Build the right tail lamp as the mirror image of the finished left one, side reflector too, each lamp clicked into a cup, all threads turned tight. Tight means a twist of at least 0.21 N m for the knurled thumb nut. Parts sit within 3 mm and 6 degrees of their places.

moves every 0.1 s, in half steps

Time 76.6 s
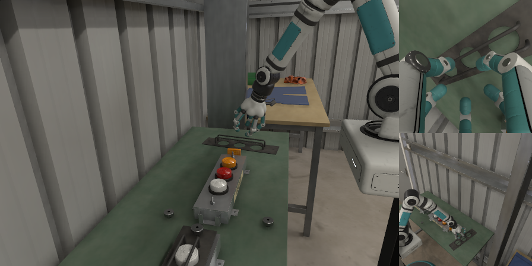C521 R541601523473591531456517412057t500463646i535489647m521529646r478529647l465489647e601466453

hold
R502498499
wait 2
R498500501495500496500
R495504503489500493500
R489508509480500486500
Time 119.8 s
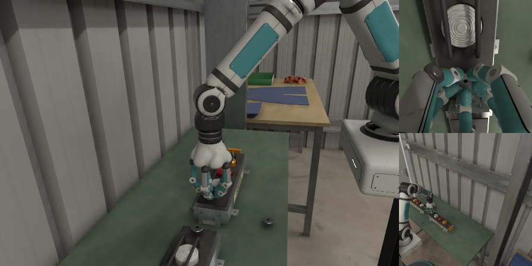C521 R501604408500600500517500401019t500482647i516494646m511513646r490514646l483494647e576473419

R503506501500604500500
R503506501500604500500
R504506502500604500500i501501500m499502501
R504506502500606500500
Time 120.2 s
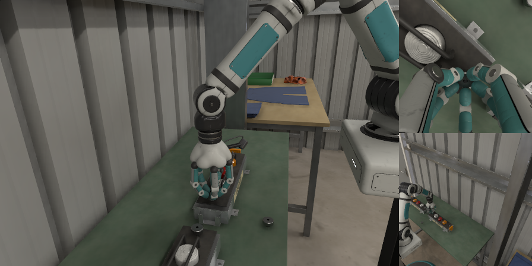C521 R501604408500600500443500418019t500482647i516494647m510513646r489514646l483494647e576473419

R503506501500606500500
R503506501500604500500
R503506501500604500500
R503506501502604499500m500503501
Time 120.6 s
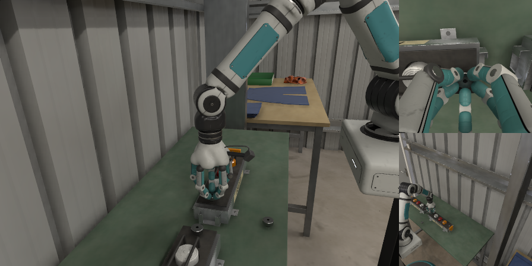C521 R501604408500600500402500482019t500482647i517495647m510513646r489514647l483494647e576473419

R503506501502604499500l501501499
R503506501500604500500
R504506502500604500500t500501499r501500500
R504504502500604500500m501503502
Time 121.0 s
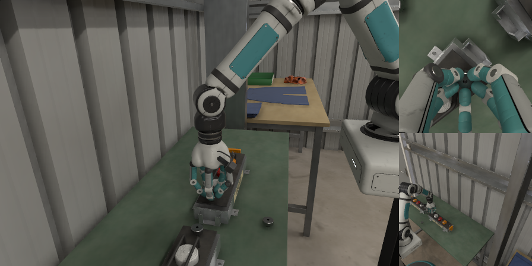C521 R501604408500600500417500555019t500483647i517495647m510514646r489514647l483494646e576473419

R503506501500604500500l501501500
R503506501500604500500
R503504501500604500500
R503504501500604500500m501500500
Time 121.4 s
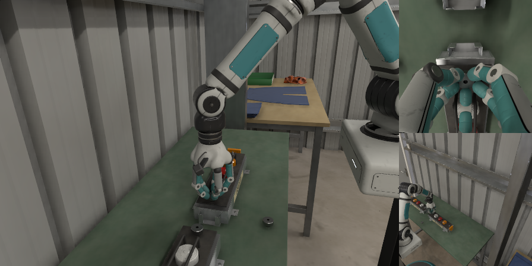C521 R501604408500600500470500595020t500483646i517495647m510516648r490515647l483495647e576473419

R503504501500604500500i500500501
R503504501501606502500t500500501l501499500
R501504502501606502500i499500500m500499500
R504504502500604500500m500498500
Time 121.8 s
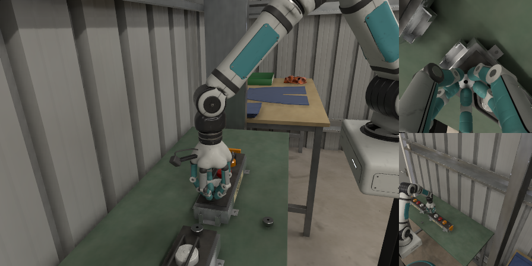C521 R501604408500600500546500589020t500483646i517495647m511516648r490515647l483496646e576473418

R504504502500604500500m500498499r499498500
R503502501500594500500m499498499l501499500
R503494501500556500500m499498499
R503486501500510500500m499497499l501499500
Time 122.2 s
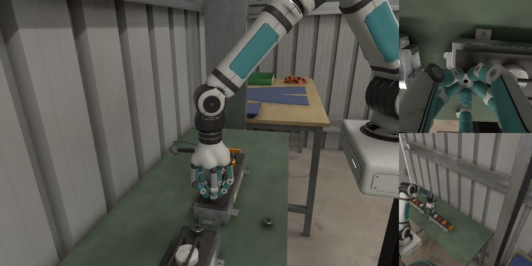C521 R501604408500600500592500539020t500483647i517495647m511516647r490515647l483495647e576473419

R504488502500456500500m499498499r499498499
R504494502500416500500m500500499r500500499l499500500
R501498502500400500500m500501500r500501500
R501500502500396500500m500501500
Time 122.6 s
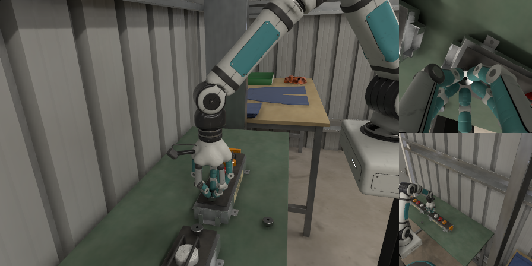C521 R501602408500600500563499578018t500483647i517495647m510514646r489513646l484494647e577473419

R503500501500396500500
R503498501500396500500
R503498501498396501500
R503498501499396498500
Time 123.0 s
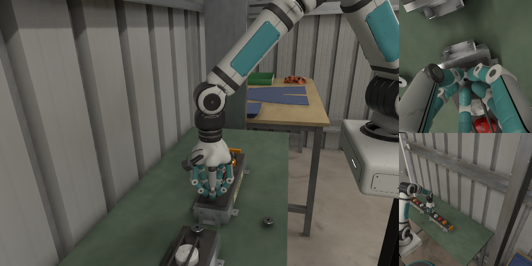C521 R501603408500600500489500599019t500483647i517495647m510514646r489514646l483494647e577473419

R502500503499396498500
R501500502500396500500
R503498501500398500500
R503498501500396500500
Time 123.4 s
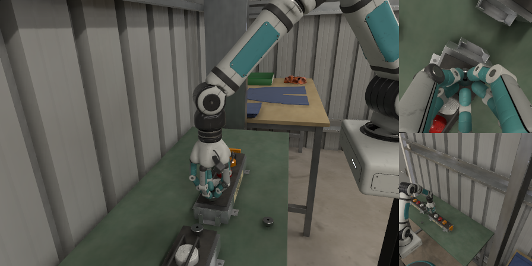C521 R501603408500600501422500563019t500483647i517495647m510514646r489514647l483494647e577473419

R503500501498396501500
R503500501500396500500
R503498501500396500500
R503498501500406500500
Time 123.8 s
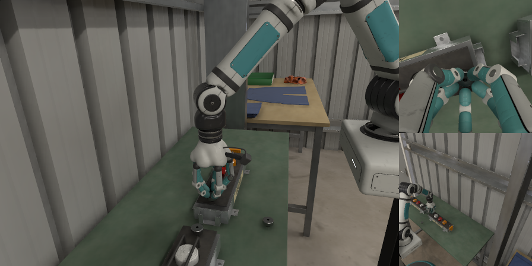C521 R501603408500600500401500489019t500483647i517495647m510514646r489514647l483494647e577473419

R502498503500444500500
hold
hold
R503500501
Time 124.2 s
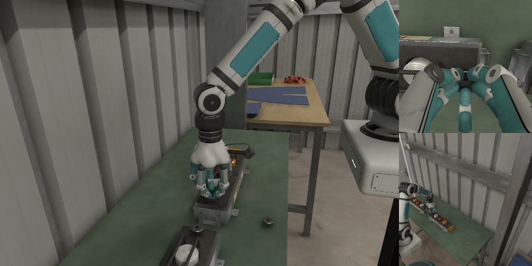C521 R501603408500600500406500465019t500483647i517495647m510514646r489514647l483494647e577473419

R503506501
R503512501500508500500
R503508501500544500500
R503506501500582500500t500499500
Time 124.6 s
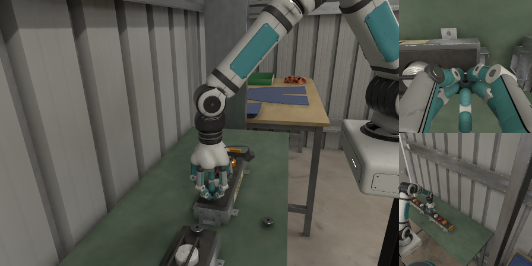C521 R501604408500600500402500478018t500483647i516495647m510514646r489514646l483495647e576473419

R503506501500600500500
R503506501500604500500i501500500
R503506501500606500500
R503506501500606500500m501500501r501500500l501500500
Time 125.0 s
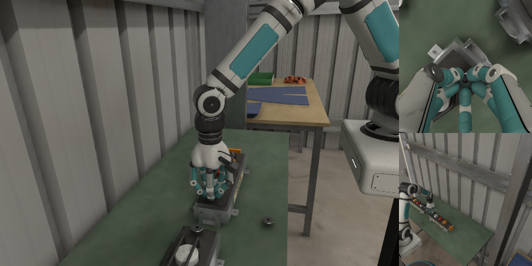C521 R501604408500600500414500551019t500482647i516494646m510514646r489514646l483495647e576473418

R503506501500606500500
R503506501500606500500
R503506501500606500500
R503506501500606500500r500500501
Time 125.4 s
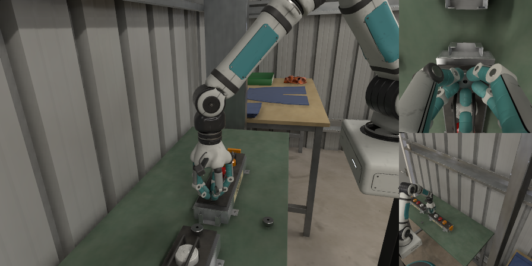C521 R501604408501600500476500597019t500482647i516494646m511514647r490515646l483495647e576473418

R503506501501606502500i502501501
R503506501501606502500
R503506501498606501500m500501500
R503506501498604501500r499499500l501499500
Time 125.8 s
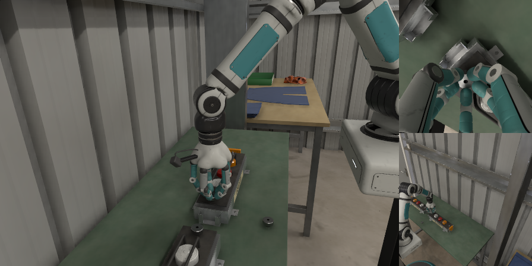C521 R501604408500600500552500586019t500482647i517494646m511514647r490515647l483495647e576473419

R503506501500604500500i501501501
R503504501500598500500
R503496501500564500500l501499500
R504488502m499500500
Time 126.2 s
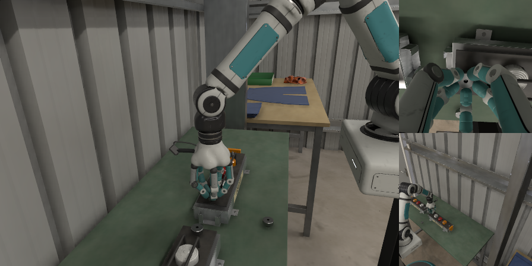C521 R501604408500600500593500537020t500482647i517494647m511515647r490515647l484495647e576473419

R503488501
Ri500500499l499500500
Ri499500499
hold
R502496503
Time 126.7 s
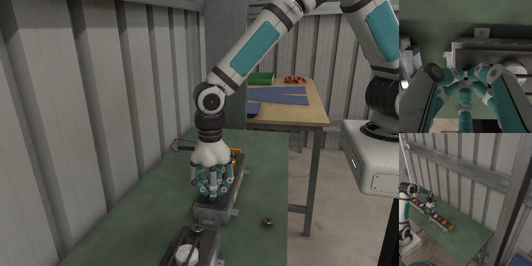C521 R501603408500600500593500536019t500482647i517495647m510514647r489514647l483494647e577473419

R502490503
R504484500501496502500t500499500i501499500m501501500r499502500l498500500
R511478498500486504500t500495500i505498500m503504500r497504500l495499500
R517474497500474507500t500492500i508497500m505507500r495507500l492498500
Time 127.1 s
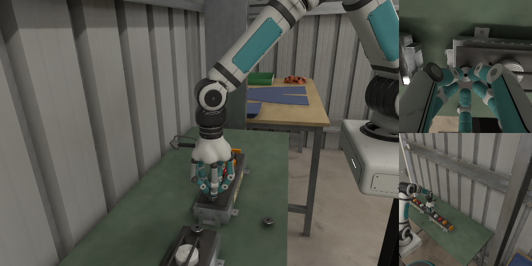C521 R502600408499600500592501540022t500481647i518494646m511515647r488515647l482494647e580471419

R525474495500456512500t500490500i510496500m507509500r494509500l490497500
R534478494502438515500t500492500i508497500
R540482493503426517500m503504500
R543488491506418518500
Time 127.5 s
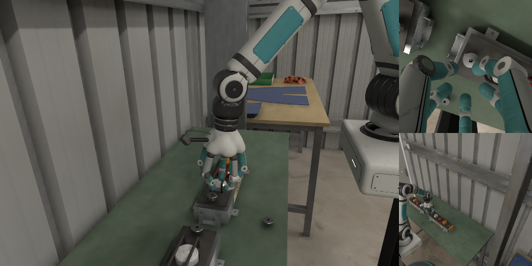C521 R508595406488599499566509575043t500470647i528491646m517524647r483524647l472491647e591465420

R545494490509412516500
R547496489512410509500
R547498489514410504500
R545498490514410501500
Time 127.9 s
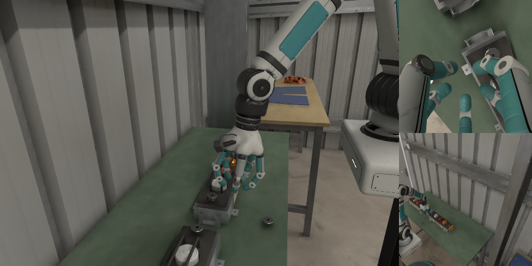C521 R517594404482598497504504600044t500470647i529491646m517524647r482524647l472491647e600462420

R544498488516410500500
R546502487516408500500
R547510489513408499500
R545518490513408502500
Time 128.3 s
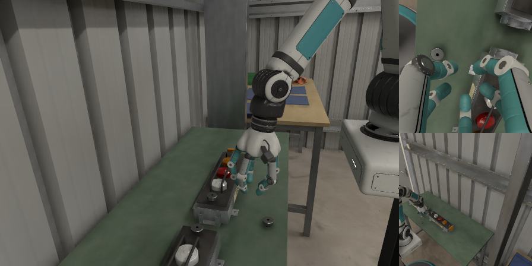C521 R526595401484599497446494584044t500470647i529491646m517524647r482524647l472491647e606460420

R545528490514408504500
R545536490512412505500
R541538490511422503500
R533534493509436504500
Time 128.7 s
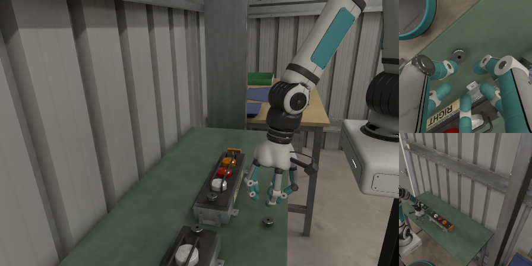C521 R536603398484599495404485525044t500470647i529491646m517524647r482524647l472491647e606460420

R523524496506456503500
R516512500503472505500
hold
R503500501
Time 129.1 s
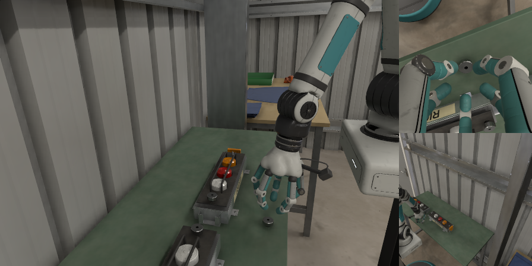C521 R540607398482598495402482501044t500470647i529491646m517524647r482524647l472491647e605461419

R501500502500500500500
hold
R501500502
R497506499501500495500
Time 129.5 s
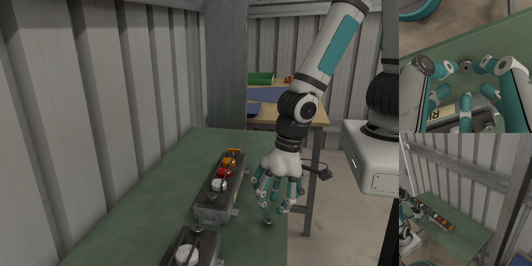C521 R539607398482598495402482501044t500470647i529491646m517524647r482524647l472491647e605461419

R495516499503500489500
R492530498504500484500
R489540497507500480500
R490540499505498481500
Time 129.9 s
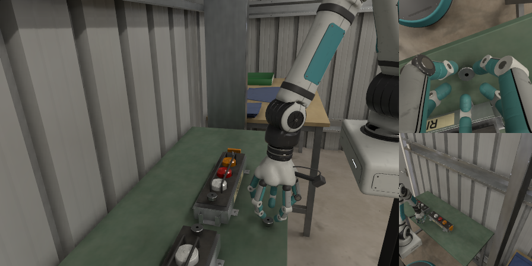C521 R538612397491600497400491501044t500470647i529491646m517524647r482524647l472491647e594464415

R495536499504498486500
R498524501
R501514502501500497500
hold
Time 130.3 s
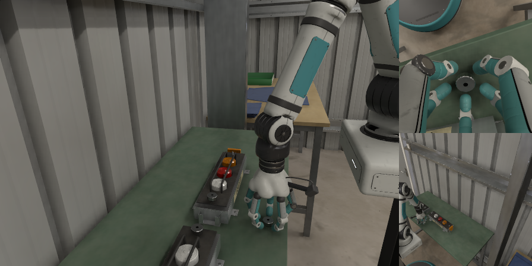C521 R537619397500600500400500500044t500470647i529491646m517524647r482524647l472491647e586468413

hold
Rt500502500i499501500m499499500r501498500l502500500
R503498501t500505500i496502500m497496500r503496500l505501500
Rt500505500r503496500
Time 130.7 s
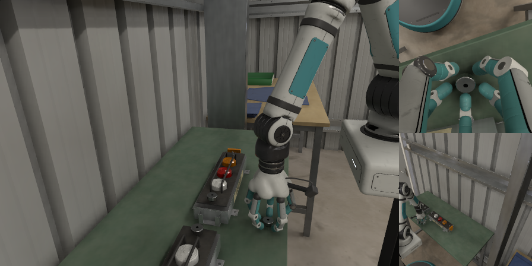C521 R537619397501600500400501500038t500473647i527492647m516522647r484522647l474491647e585469413

Rt500505500i495501500m497496500r503496500l505502500
Rt500505500i495501500m497496500r503496500l505502500
Rt500505500i495501500m497496500r503496500l505502500
Rt500505500i495502500m497496500r503495500l505502500
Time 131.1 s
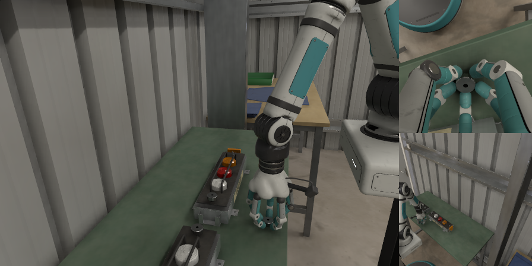C521 R537619397501600500400501500027t500479647i521493647m513518647r487518647l480493647e585469413

Rt500505500i495502500m497496500r503495500l505502500
Rt500501500i495502500m497495500r501499500l506502500
Rt500503498i496501498m498497498r503496497l504501498
Rt500507496i491503495m494492494r507491494l509503494
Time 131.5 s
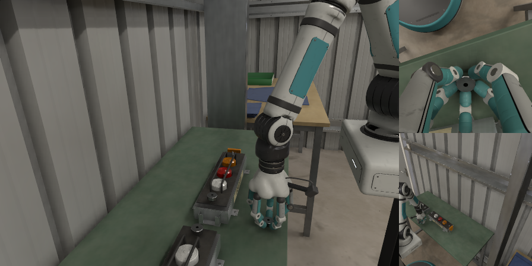C521 R537619397500600500400500500024t500480647i519494647m512516647r488516647l482494648e586468413

Rt500511494i486505491m491488491r510486491l515505490
Rt500511494i485505491m491487491r510486491l515505491
Ri486505492m491488492
Rl515504492
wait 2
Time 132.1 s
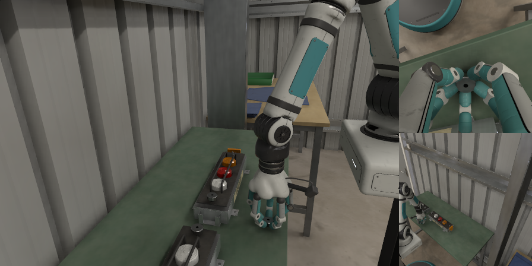C521 R537619397501600500400501500021t500482646i518494646m511515646r488515647l483495646e585469413

R501490502
R502480503
R500466516499492505500
R497454532498480508500
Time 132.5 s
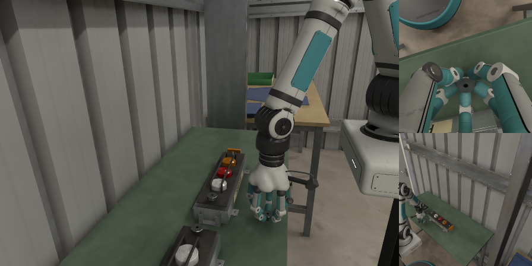C521 R536614399498600499400498495021t500482646i518494646m511515646r488515647l483495646e589466414

R493442552498466513500
R492436569500454516500
R490440582507446519500
R489450589510442522500t500510495i487506492r510487491l515503492
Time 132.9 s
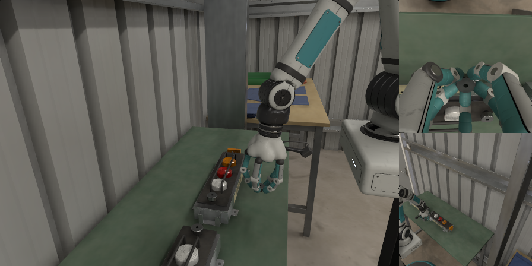C521 R534601414486599498409486460021t500482646i518494646m511515646r488515647l483495646e604461422

R487458593514440520500
R486464596520438514500
R484468597524438514500
R487474598526438513500
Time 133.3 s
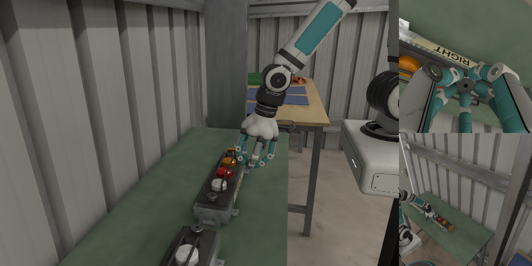C521 R530594435474597502439485422021t500482646i518494646m511515646r488515647l483495646e615459426

R487478598529440511500
R486482596528440505500
R483488595527440494500
R483492595523442484500
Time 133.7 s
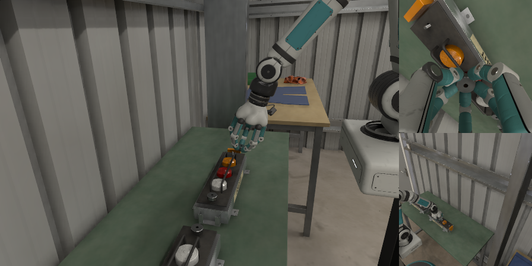C521 R527591456472596508480502402021t500482646i518494646m511515646r488515646l483495646e614459428

R482496593515442473500
R482504589507444468500i487506492r511488492
R485516578500450468500
R489524564495460471500
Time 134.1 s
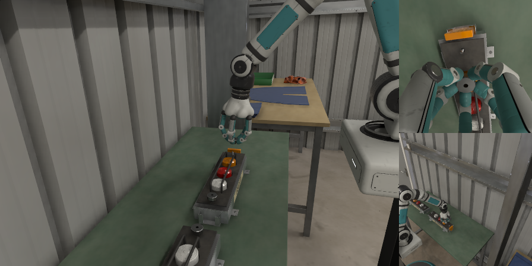C521 R523593473492600503521504402021t500482646i518494646m511515646r489515647l483495646e600463437

R492528546494470478500
R495528528497480488500
R500522512500492496500
R504514502
